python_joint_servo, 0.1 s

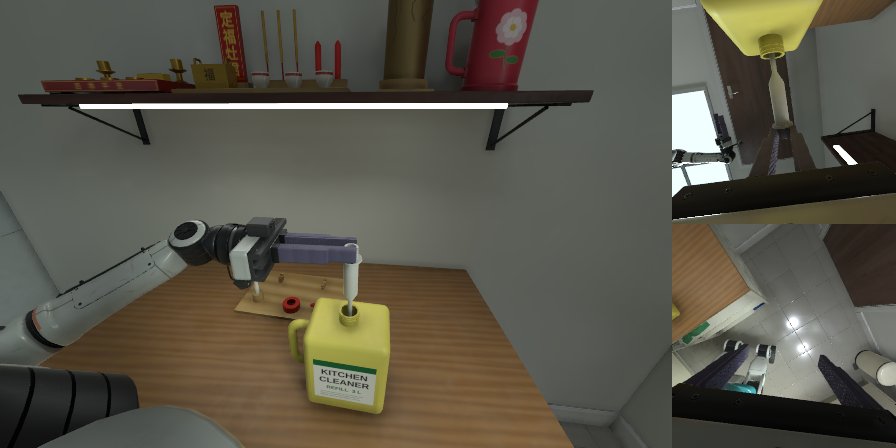R joints -23 135 49 99 -47 97 -140, 386 -270 1152, 0 0 -100, 0 -100 0, 128. L joints 130 126 -118 127 148 -47 116, 385 304 1127, 66 -75 0, 75 66 0, 21. Torso joints 327. Base. Head 47 25. Camera 133 67 1330, 62 66 -42, 73 -69 0
right.servo_j([-0.396, 2.355, 0.855, 1.735, -0.812, 1.700, -2.437])
right.gripper.move(0.128)
left.servo_j([2.276, 2.199, -2.055, 2.223, 2.577, -0.818, 2.022])
left.gripper.move(0.021)
torso.move(0.327)
base.move(0.000, 0.000, 0.000)
head.move(0.816, 0.430)

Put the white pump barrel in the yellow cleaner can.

left.servo_j([2.296, 2.246, -2.167, 2.206, 2.552, -0.833, 1.927])
left.gripper.move(0.000)
